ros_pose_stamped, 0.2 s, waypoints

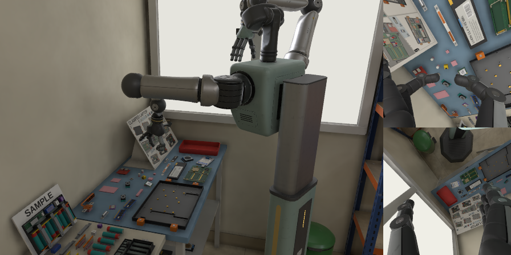R 292 -180 603, 0 0 -100, 0 100 0, 126, tips 0 -75 145, 23 74 147, 0 74 147, -23 74 147. L 539 204 158, 12 2 -99, -99 9 -12, 25, tips 0 22 129, 23 -103 129, 0 -21 131, -23 -103 129. Base. Camera -615 1117 790, 66 -67 -34, -71 -70 0
right_pose: {position: {x: 0.2923, y: -0.1800, z: 0.6031}, orientation: {x: 0.001, y: -1.000, z: -0.001, w: 0.001}}
right_gripper: {position: 0.1261}
right_thumb: {thumb_x: 0.0000, thumb_y: -0.0753, thumb_z: 0.1451}
right_index: {index_x: 0.0230, index_y: 0.0737, index_z: 0.1467}
right_middle: {middle_x: 0.0000, middle_y: 0.0736, middle_z: 0.1467}
right_ring: {ring_x: -0.0230, ring_y: 0.0736, ring_z: 0.1467}
left_pose: {position: {x: 0.5395, y: 0.2038, z: 0.1584}, orientation: {x: -0.675, y: 0.735, z: -0.032, w: 0.053}}
left_gripper: {position: 0.0247}
left_thumb: {thumb_x: 0.0000, thumb_y: 0.0218, thumb_z: 0.1291}
left_index: {index_x: 0.0230, index_y: -0.1027, index_z: 0.1289}
left_middle: {middle_x: 0.0000, middle_y: -0.0206, middle_z: 0.1308}
left_ring: {ring_x: -0.0230, ring_y: -0.1027, ring_z: 0.1289}
base: {forward: 0.0000, left: 0.0000, turn_left: 0.000}

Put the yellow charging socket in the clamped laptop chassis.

right_pose: {position: {x: 0.2924, y: -0.1798, z: 0.6036}, orientation: {x: 0.001, y: -1.000, z: -0.002, w: 0.001}}
left_pose: {position: {x: 0.5181, y: 0.2298, z: 0.1505}, orientation: {x: -0.758, y: 0.651, z: -0.031, w: 0.039}}
left_gripper: {position: 0.0250}
left_thumb: {thumb_x: 0.0000, thumb_y: 0.0225, thumb_z: 0.1295}
left_index: {index_x: 0.0230, index_y: -0.1017, index_z: 0.1291}
left_middle: {middle_x: 0.0000, middle_y: -0.0208, middle_z: 0.1309}
left_ring: {ring_x: -0.0230, ring_y: -0.1017, ring_z: 0.1291}
base: {forward: -0.0001, left: 0.0001, turn_left: 0.000}
